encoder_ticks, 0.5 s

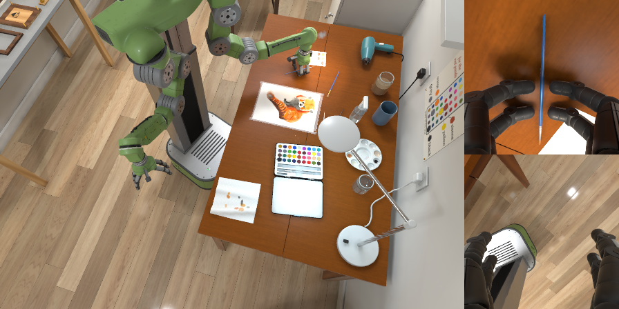R joints 72 -49 77 93 117 157 158, 190 -457 139, 10 -4 -99, -42 -91 -1, 126, tips 18 -74 147, 18 74 147, -18 74 147, -18 -74 147. L joints 53 -14 54 59 42 -122 -45, 324 520 -3, 0 1 -100, -83 56 1, 16, tips 18 16 131, 18 -16 130, -18 -16 131, -18 16 130. Torso joints 673. Base. Camera 769 -570 1352, -28 31 -91, 78 63 -3
2863,1487,2920,3105,3385,3837,3842,126,18,-74,147,18,74,147,-18,74,147,-18,-74,147,2649,1892,2658,2716,2520,664,1532,16,18,16,131,18,-16,130,-18,-16,131,-18,16,130,673,0,0,2048

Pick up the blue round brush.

2863,1486,2921,3106,3384,3837,3842,126,18,-74,147,18,74,147,-18,74,147,-18,-74,147,2649,1893,2653,2715,2517,671,1529,7,18,11,130,18,-12,130,-18,-11,130,-18,11,130,672,0,0,2048
